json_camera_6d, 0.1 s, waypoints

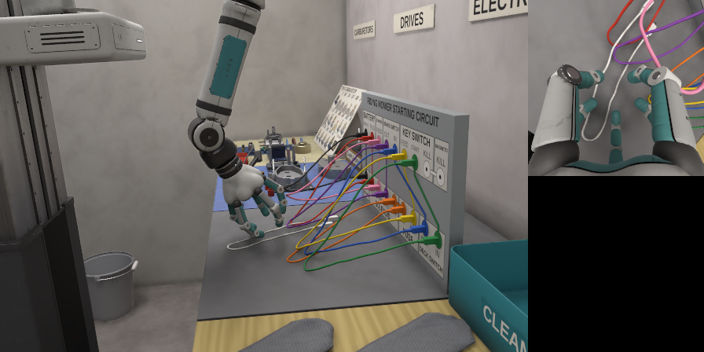R 7 102 1069, 52 76 39, 11 39 -91, 66, tips 0 -41 147, 39 -12 147, 24 33 147, -24 33 147, -39 -12 146. Base. Camera 416, -6 -97 -25
{"arm": {"position": [0.007, 0.102, 1.069], "rotation": [0.849, -0.515, -0.120, 0.109, 0.392, -0.914], "gripper": 0.066, "thumb": [0.000, -0.041, 0.147], "index": [0.039, -0.012, 0.147], "middle": [0.024, 0.033, 0.147], "ring": [-0.024, 0.033, 0.147], "little": [-0.039, -0.012, 0.146]}, "base": [0.000, 0.000, 0.000]}

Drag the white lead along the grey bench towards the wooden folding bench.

{"arm": {"position": [0.004, 0.107, 1.071], "rotation": [0.849, -0.515, -0.120, 0.109, 0.391, -0.914], "gripper": 0.056, "thumb": [0.000, -0.036, 0.147], "index": [0.034, -0.011, 0.147], "middle": [0.021, 0.030, 0.147], "ring": [-0.022, 0.030, 0.147], "little": [-0.034, -0.011, 0.146]}, "base": [0.000, 0.000, 0.000]}
